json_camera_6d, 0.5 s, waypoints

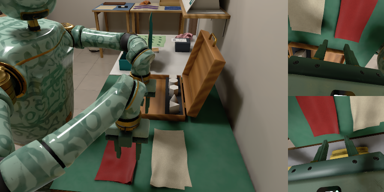R -45 168 572, -3 83 55, 100 7 -6, 44. L -17 49 741, -3 83 56, -99 -8 6, 44. Base. Camera 1360, -1 -83 -56
{"right": {"position": [-0.045, 0.168, 0.572], "rotation": [0.092, -0.550, 0.830, 0.995, 0.074, -0.061], "gripper": 0.044}, "left": {"position": [-0.017, 0.049, 0.741], "rotation": [-0.096, 0.551, -0.829, -0.995, -0.079, 0.063], "gripper": 0.044}, "base": [0.000, 0.000, 0.000]}

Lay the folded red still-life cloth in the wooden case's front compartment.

{"right": {"position": [-0.040, 0.245, 0.619], "rotation": [0.092, -0.549, 0.831, 0.994, 0.096, -0.047], "gripper": 0.044}, "left": {"position": [-0.020, 0.122, 0.793], "rotation": [-0.098, 0.551, -0.829, -0.994, -0.101, 0.050], "gripper": 0.044}, "base": [0.000, 0.000, -0.001]}
